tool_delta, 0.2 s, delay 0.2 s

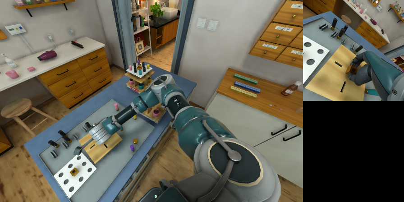R -290 642 263, 0 100 0, -76 0 65, 22, tips 15 30 124, 23 67 125, 5 67 125, -10 40 60, -21 40 55. Base. Head -39 48. Camera 714, 1 76 65, 100 -2 0

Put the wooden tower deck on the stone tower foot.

R461493413500500499485t503531487i498484495m500484493r500501497l500501498 B500500500
